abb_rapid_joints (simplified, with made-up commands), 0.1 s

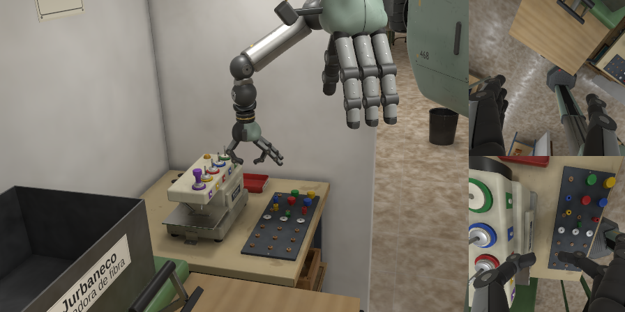R joints 82 72 -111 87 -62 -1 -59, 448 -526 192, 0 -1 -100, -96 29 0, 31, tips 0 -25 129, 23 102 129, 0 24 131, -23 103 129. L joints -17 140 38 112 -78 47 -128, 443 300 624, 0 0 -100, 0 -100 0, 126, tips 0 76 145, 23 -74 147, 0 -74 147, -23 -74 147. Torso joints 923. Base. Camera 679 895 803, -12 -92 -37, -99 16 -7
T_ROB_R: MoveAbsJ [81.9,72.4,-110.7,86.7,-61.6,-1.3,-58.7], v10, fine, tool0;
T_ROB_R: g_MoveTo 31.1;
T_ROB_R: Set_thumb [0.0,-25.3,129.4];
T_ROB_R: Set_index [23.0,102.4,129.0];
T_ROB_R: Set_middle [0.0,23.6,131.1];
T_ROB_R: Set_ring [-23.0,102.6,128.8];
T_ROB_L: MoveAbsJ [-17.2,139.8,38.4,112.3,-78.2,47.0,-127.7], v10, fine, tool0;
T_ROB_L: g_MoveTo 126.1;
T_ROB_L: Set_thumb [0.0,75.7,144.9];
T_ROB_L: Set_index [23.0,-74.1,146.5];
T_ROB_L: Set_middle [0.0,-74.1,146.5];
T_ROB_L: Set_ring [-23.0,-74.1,146.5];
Set_torso [923.3];
Set_base [0.0,0.0,0.0];

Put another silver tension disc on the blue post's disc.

T_ROB_R: MoveAbsJ [77.6,71.7,-113.7,87.9,-54.3,-2.6,-61.5], v300, fine, tool0;
T_ROB_R: g_MoveTo 31.6;
T_ROB_R: Set_index [23.0,102.2,129.2];
T_ROB_R: Set_middle [0.0,23.6,131.0];
T_ROB_R: Set_ring [-23.0,102.3,129.1];
T_ROB_L: MoveAbsJ [-17.1,139.7,38.4,112.5,-78.3,47.0,-127.6], v10, fine, tool0;
